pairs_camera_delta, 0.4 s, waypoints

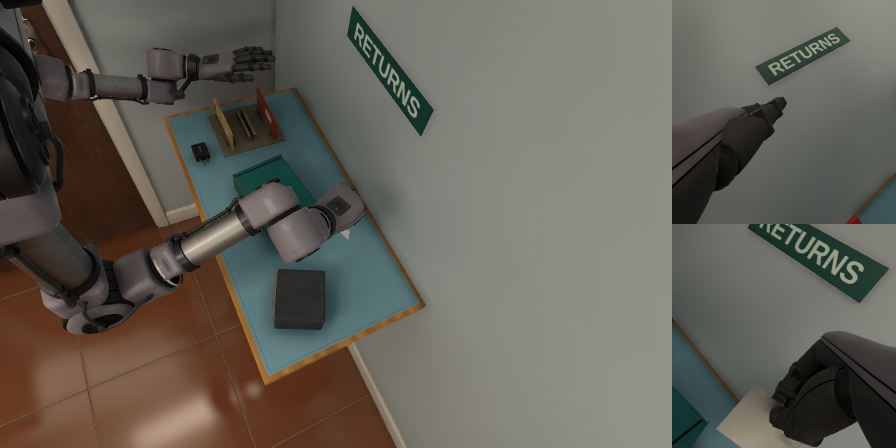R 3 -26 828, 5 21 98, 64 -75 14, 0, tips 15 40 123, 21 52 125, 5 51 125, -11 47 121, -28 48 109. L -225 -360 1041, 67 34 67, -74 36 56, 29, tips 56 -104 74, 30 -143 97, 5 -153 102, -20 -145 97, -44 -122 85. Base. Camera 912, 14 -49 -86

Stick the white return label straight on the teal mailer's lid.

R: position x=-46 y=-49 z=+33 rotation rx=+12.3 ry=-11.2 rz=-20.0 thumb thumb_x=+1 thumb_y=+7 thumb_z=-2 index index_x=+0 index_y=-5 index_z=-2 middle middle_x=+0 middle_y=-4 middle_z=-2 ring ring_x=+0 ring_y=+0 ring_z=+0 little little_x=+0 little_y=+0 little_z=+0 | L: position x=+0 y=+0 z=+0 rotation rx=+0.1 ry=+0.1 rz=+0.0 grip=+1 thumb thumb_x=+0 thumb_y=+0 thumb_z=+0 index index_x=+0 index_y=+1 index_z=+1 middle middle_x=+0 middle_y=-1 middle_z=+0 ring ring_x=+0 ring_y=+1 ring_z=+0 little little_x=+0 little_y=+0 little_z=+0
